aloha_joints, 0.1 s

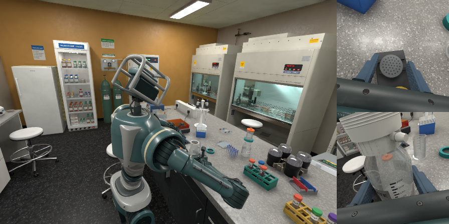R joints 53 46 -89 108 -102 -2 -20, 448 -1 998, 40 88 -24, 91 -42 -1, 68. L joints 71 51 -98 73 -87 20 -12, 638 297 931, 64 -33 -70, -48 -88 -2, 57. Torso joints 499. Base. Camera -267 -674 1616, 55 78 -30, 82 -57 4
[1.247, 0.887, -1.712, 1.267, -1.512, 0.342, -0.213, 0.51, 0.932, 0.809, -1.553, 1.888, -1.779, -0.032, -0.349, 0.62, 0.499, 0.000, 0.000, 0.000]

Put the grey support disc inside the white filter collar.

[1.247, 0.887, -1.711, 1.267, -1.512, 0.342, -0.213, 0.39, 0.932, 0.809, -1.552, 1.889, -1.779, -0.032, -0.349, 0.53, 0.499, 0.000, 0.000, 0.000]
